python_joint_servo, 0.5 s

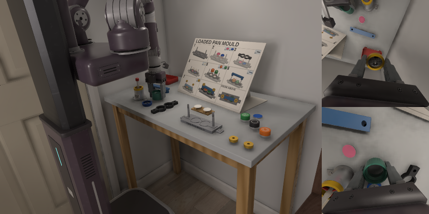R joints -39 46 43 79 0 12 -159, 342 40 26, 0 0 -100, 32 -95 0, 57. L joints 5 32 15 92 0 40 0, 489 227 240, 1 0 -100, -9 100 0, 49. Torso joints 809. Base. Camera -385 -835 449, 59 70 -40, 73 -68 -10
right.servo_j([-0.681, 0.808, 0.756, 1.376, -0.001, 0.205, -2.783])
right.gripper.move(0.057)
left.servo_j([0.089, 0.564, 0.263, 1.610, 0.006, 0.696, -0.007])
left.gripper.move(0.049)
torso.move(0.809)
base.move(0.000, 0.000, 0.000)

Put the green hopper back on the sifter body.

right.servo_j([-0.729, 0.496, 0.693, 1.569, 0.006, 0.389, -2.889])
right.gripper.move(0.047)
left.gripper.move(0.045)
